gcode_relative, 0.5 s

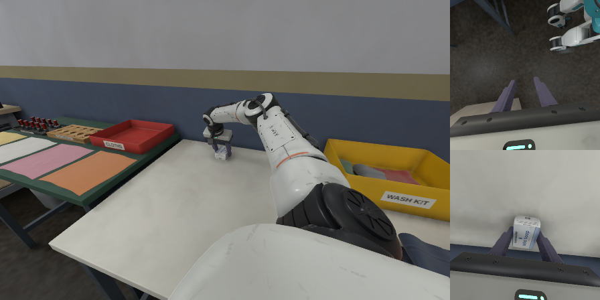R 432 -790 20, 1 -44 -90, 100 3 0, 61. L 365 315 222, 15 -10 -98, -99 -1 -15, 51. Base. Head -66 29. Camera 107 -83 460, 36 -80 -48, -91 -41 0

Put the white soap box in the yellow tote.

T1 G91 G1 X-32.1 Y20.5 Z72.8 A-0.2 B-0.1 C3.8 S57.6
